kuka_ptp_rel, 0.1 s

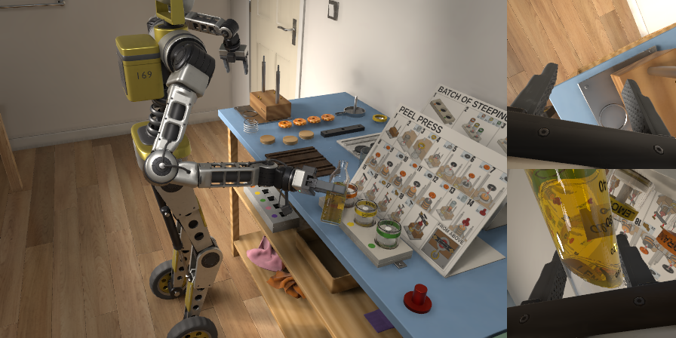R joints -38 29 22 113 -60 -38 -121, 335 -562 111, 72 -70 -3, 52 56 -64, 51. L joints 94 78 -99 128 -117 90 -77, 384 366 170, 26 32 -91, 78 -62 0, 72. Torso joints 470. Base. Camera -234 -1356 716, 33 81 -49, 93 -37 0

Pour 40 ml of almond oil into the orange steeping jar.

R: PTP_REL {A1 -0.13, A2 0.69, A3 -0.73, A4 -0.80, A5 -1.29, A6 -0.82, A7 -1.20}
R: GRIP(40.0)
L: PTP_REL {A1 0.07, A2 -0.03, A3 0.05, A4 0.00, A5 0.09, A6 0.09, A7 -0.02}
